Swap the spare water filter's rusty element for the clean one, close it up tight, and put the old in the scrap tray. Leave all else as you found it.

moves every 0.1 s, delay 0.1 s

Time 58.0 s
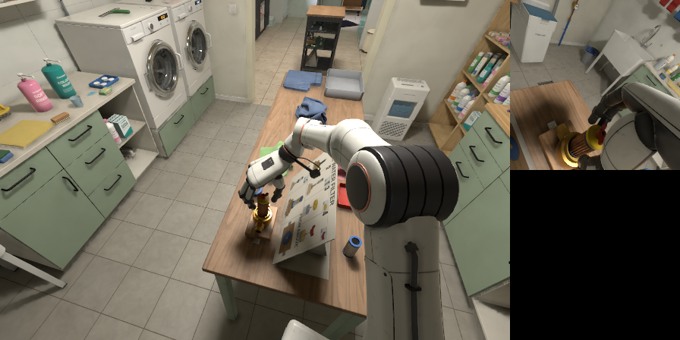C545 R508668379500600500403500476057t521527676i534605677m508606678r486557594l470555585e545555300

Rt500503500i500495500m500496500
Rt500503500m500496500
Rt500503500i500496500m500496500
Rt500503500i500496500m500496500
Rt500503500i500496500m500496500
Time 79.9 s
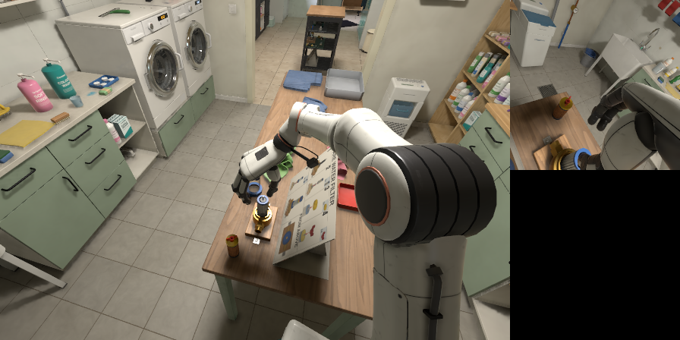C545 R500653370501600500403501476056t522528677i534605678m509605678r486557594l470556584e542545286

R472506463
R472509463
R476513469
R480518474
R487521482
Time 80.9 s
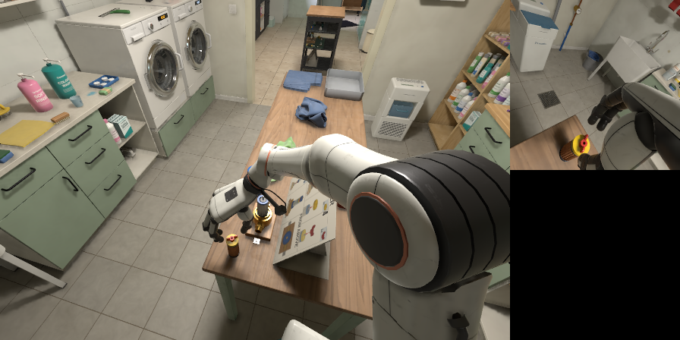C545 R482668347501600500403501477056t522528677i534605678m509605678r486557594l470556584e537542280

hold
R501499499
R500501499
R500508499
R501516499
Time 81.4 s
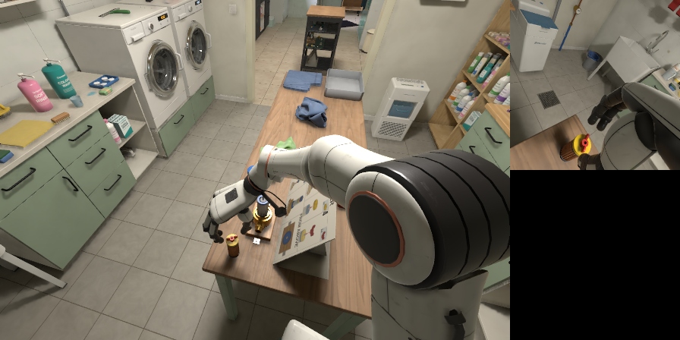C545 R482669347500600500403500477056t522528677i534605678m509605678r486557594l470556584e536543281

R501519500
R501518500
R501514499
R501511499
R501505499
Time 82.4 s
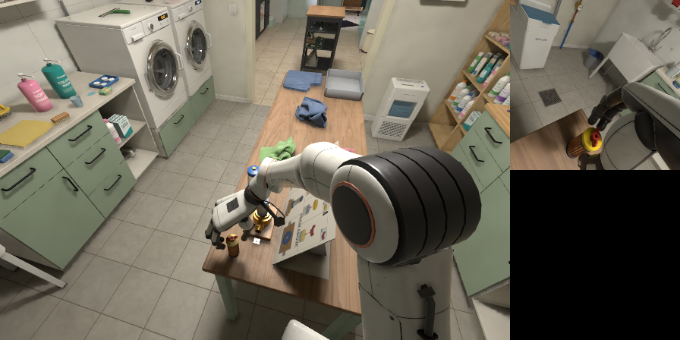C545 R482679347500600500403500477050t522531677i534602678m509602678r486557594l470556584e535546286

Rt500505500i500495500m500496500
Ri500495500m500496500
Rt499504500i500495500m500496500
Rt499504500i500495500m500496500
Rt500505500i500495500m500496500
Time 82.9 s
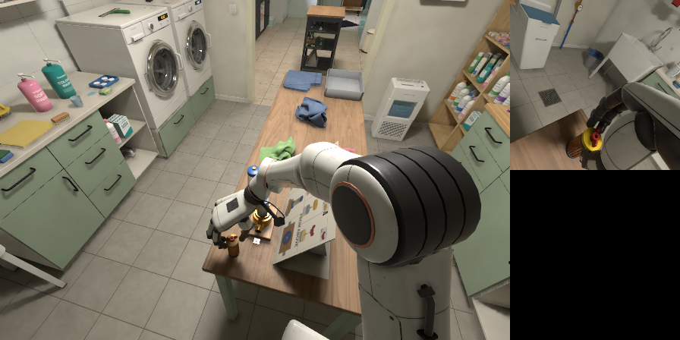C545 R482679347500600500403500476037t521537677i534595678m508596678r486557594l470556584e535546286

Rt500505500i500495500m500496500
Rt500501500i499499500m501500500
Rt501508498i499497499m500497499r500501498l500500499
Rt501515496i499494498m500494498r500500496l500500496
R501498499t502519495i499491497m499491497r500500496l501500496
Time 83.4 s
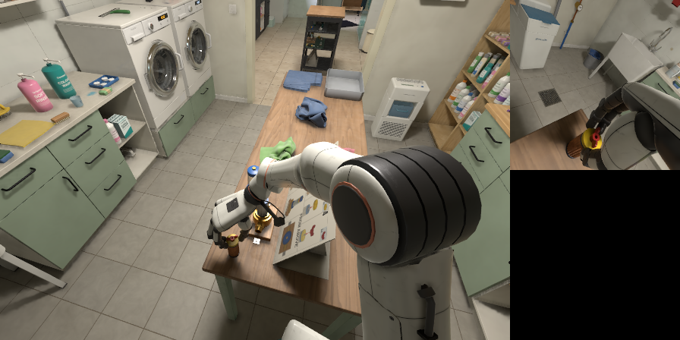C545 R482679347500600500403500476033t521540677i534593678m509595678r486557592l470556583e535546286

R501490499500500501500r500500496l501501496
R501480500t501518495i498490497m500490496r500500496l501501497
R503470502i498491498m500490497r500500496l501501497
R507464506r500501496l500501497
R513462513r500501496l500501497
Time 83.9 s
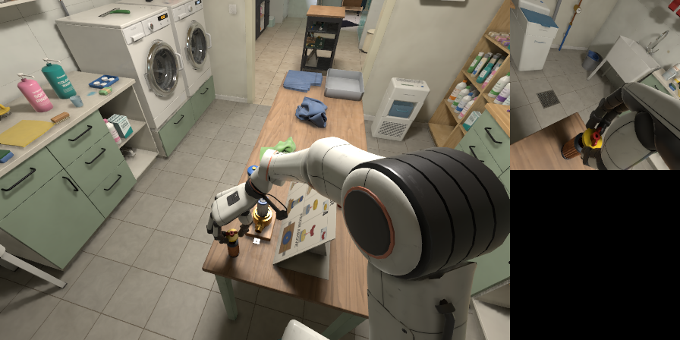C545 R484667349499600501403499476031t521541676i534591678m508595678r486557586l470557577e537542281

R518467520
R523475527r500501496l500501497
R527482531
R529488532
R529490533r499502498l500501499
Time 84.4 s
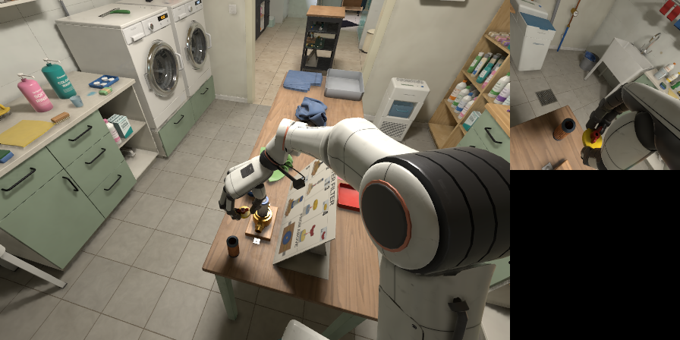C545 R496655363499600500403499476031t521541676i533591678m508595678r486558581l469559573e542544285

R528492532500500499500
R526494529
R522499524i499492498m500490496r500502499
R516505518
R508511509
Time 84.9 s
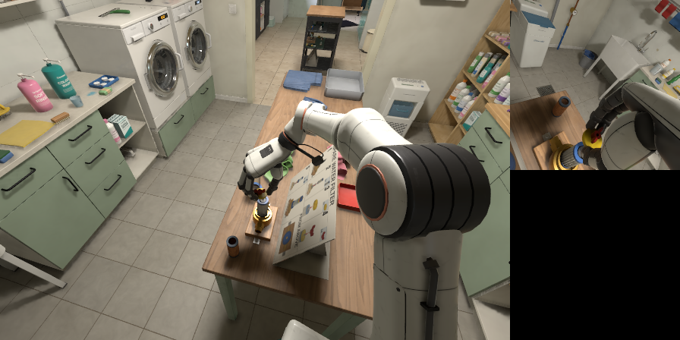C545 R508654378499600500403499476030t522541676i534590678m508595678r486561580l469560572e545551295

R503511502
R501506499
R500501499
R500499498
hold
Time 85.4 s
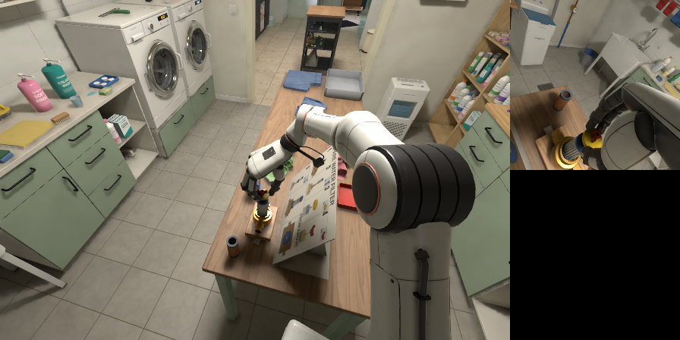C545 R509657379500600500403500476030t522541676i533590678m509595678r486561579l469560572e546552296

R500497498501501500500
R500489498500506500500
R497483495500511500500t500517495i499494498m500489496
R491485487500515500500
R485491479500518500500
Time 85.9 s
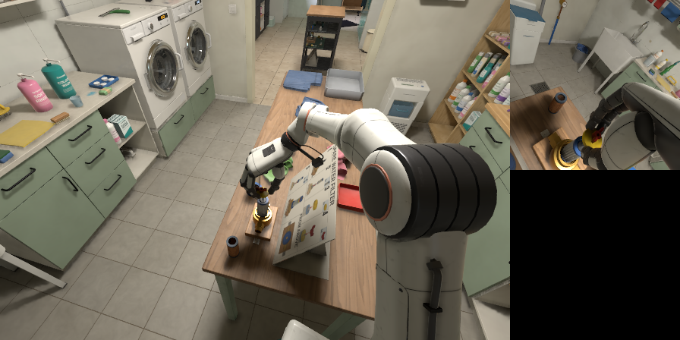C545 R507652377500600500400500491030t521541676i533589677m509595678r486561579l469560572e546547290

R482497476501519500500
R481499475501519500500
R481500474501519500500
R481501475501518501500
R480502474501518501500
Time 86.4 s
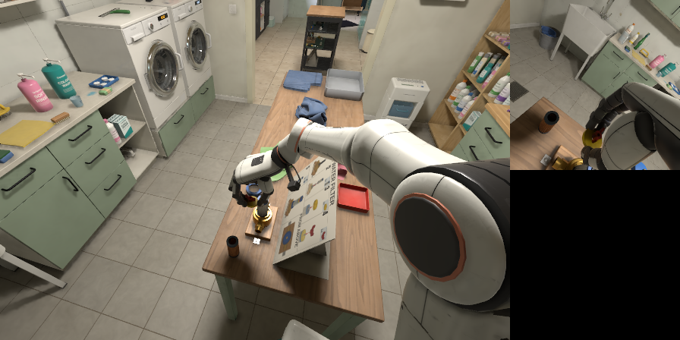C545 R496652364500600500404500527030t521541676i533589677m509595678r486561579l469560572e544537271

R481504475500519501500
R482507476500519500500
R483511478501518500500
R484515480501518500500
R486519481501518500500
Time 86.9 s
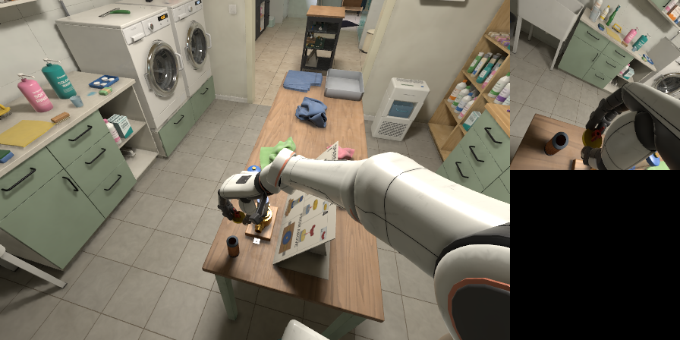C545 R486658353500600500420500559030t521541676i533589677m509595678r486561579l469560572e543533257

R489522485501518501500
R491525488501518501500
R493526492500517500500t499517496i500495499
R495525494500516500500
R499516497501510500500
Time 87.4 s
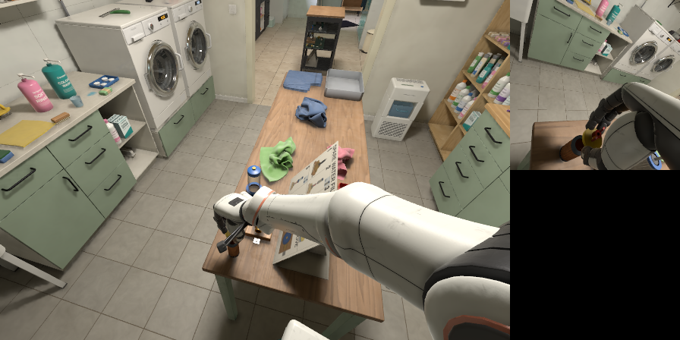C545 R482670348500600499441500581030t521541676i534589677m509595678r486561579l469560572e540533257

R500506498501504500500
R500502499501502500500
R500503499501502500500
R500502500
R500502500500501501500
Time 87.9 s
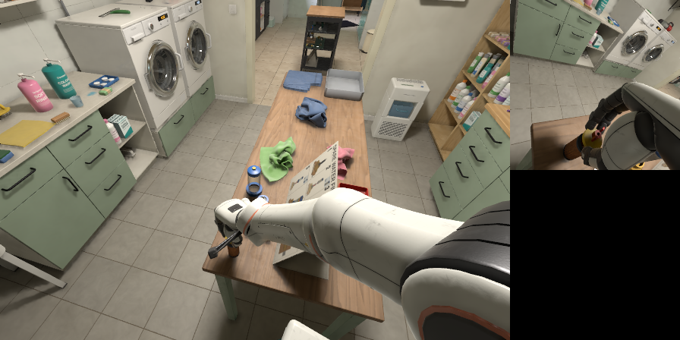C545 R482674347501600500449500586030t520541676i534589677m509595678r486561579l469560572e538534259

R501502500500502501500
R501502499500502500500
R501501499
R501501499500501500500
hold
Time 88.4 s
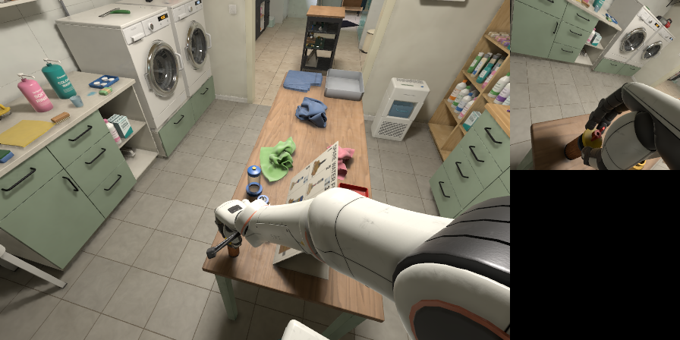C545 R482675347500600499451501587030t520541676i534589677m509595678r486561579l469560572e537534260

Rt501517496i499496499m499488496
hold
hold
R501499499500498500500
R501498499500496500500
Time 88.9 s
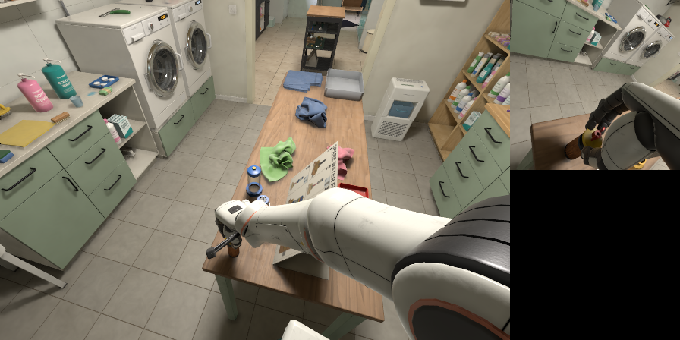C545 R482675347500600499450501587030t521541676i534589678m508595678r486561579l469560572e537534260

R500497500501495501500
R500498500501493501500
R501500499501491501500
R502501499501488501500
R502502499501487501500
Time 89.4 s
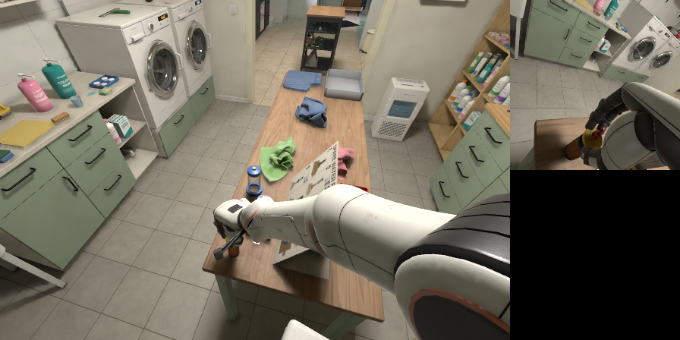C545 R482675347500600500438500578030t521541676i534589678m508595678r486561579l469560572e538535261

R501504500500489500500
R501505500500491500500
R501505500
R501505499
R501504499
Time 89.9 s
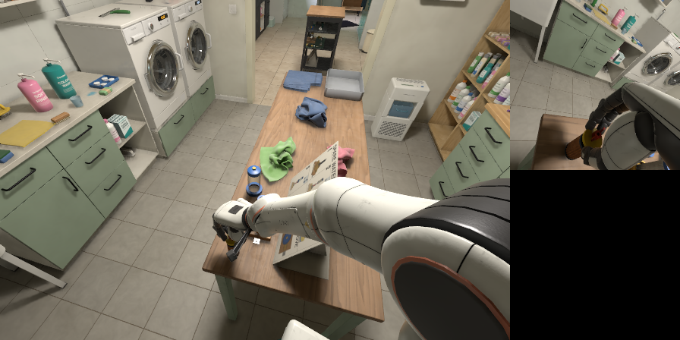C545 R482678347500600500428500569030t521541676i534589678m508595678r486561579l469560572e537536265

R501503499
hold
hold
Rm500487495
hold
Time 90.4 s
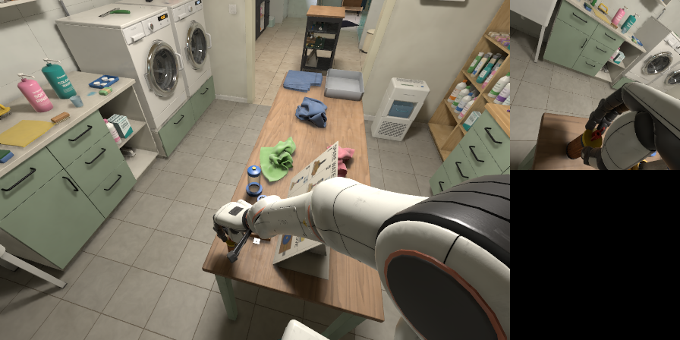C545 R482679347500600500428500569030t521541676i534589678m508595678r486561579l469560572e537536266

hold
hold
hold
hold
hold
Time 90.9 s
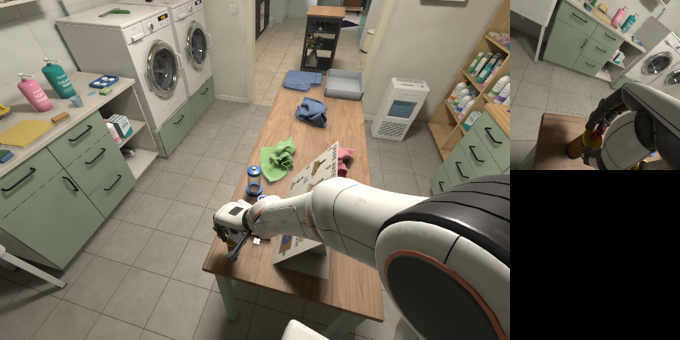C545 R482679347500600500428500570030t521541676i534589678m508595678r486561579l469560572e537536266

hold
hold
hold
hold
hold
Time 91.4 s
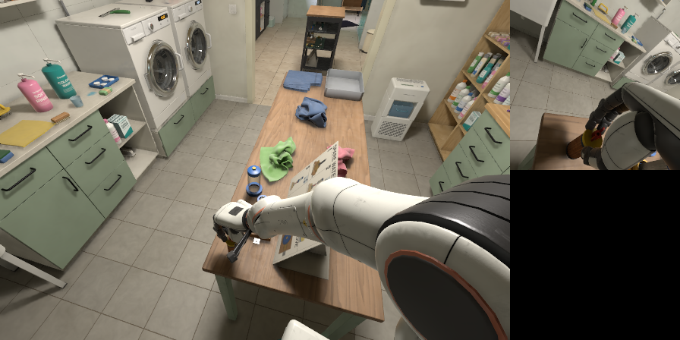C545 R482679347500600500428500570030t521541676i534589678m508595678r486561579l469560572e537536266

hold
hold
hold
hold
hold
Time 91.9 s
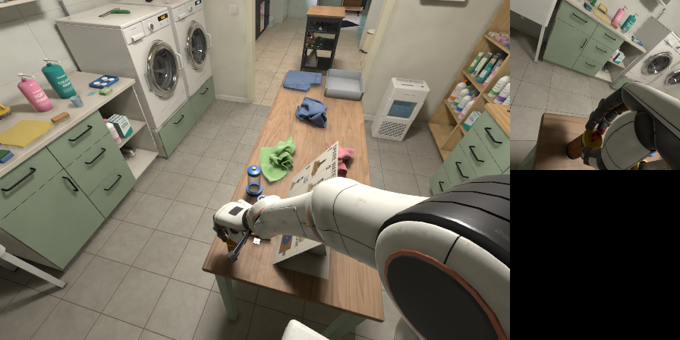C545 R482679347500600500428500570030t521541676i534589678m508595678r486561579l469560572e537536266

hold
R501501499
R501502499
R501502499
R501499499
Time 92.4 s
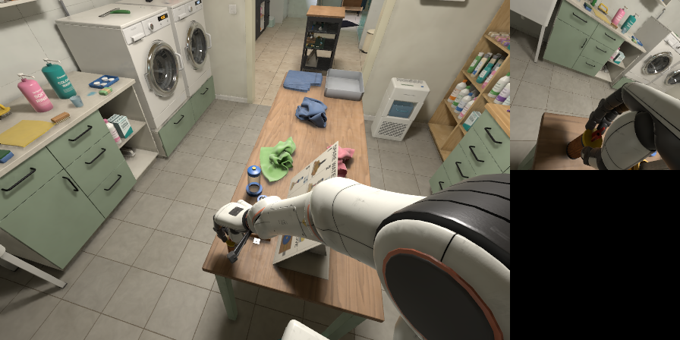C545 R482680347500600501428499570030t521541676i534589678m508595678r486561579l469560572e537536266

hold
hold
hold
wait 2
Rt500511497i499496499m500492497
Rt500503500i500499500m500498500
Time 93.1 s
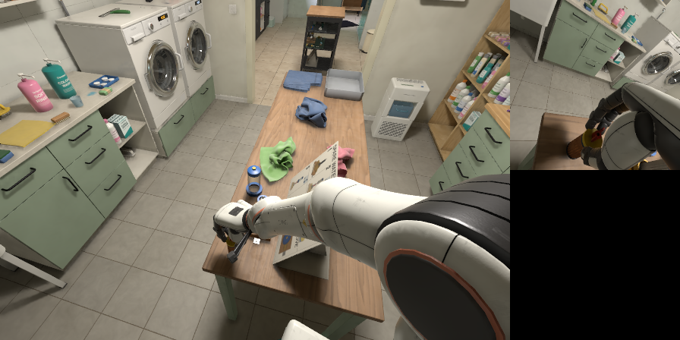C545 R482679347500600500428500570031t521540677i534591678m508594677r486561579l469560572e537536266

Rt500499500i499500500m500501500
Rt500499500i500501500m500502500
Rt500499500i500502500m500502500
Rt500498500i500502500m500503500
Rt500493500i500509500m500506500r500499502l500499502
